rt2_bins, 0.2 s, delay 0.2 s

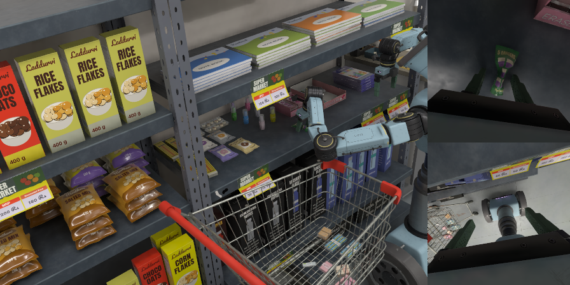R 296 8 1023, 0 0 -100, 0 -100 0, 110. L 504 332 875, 32 1 -95, 1 -100 0, 55. Camera -791 1610 1915, 74 -44 -51, -56 -82 -12

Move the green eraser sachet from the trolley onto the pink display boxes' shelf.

0 128 128 128 128 128 128 0 109 128 145 128 128 128 127
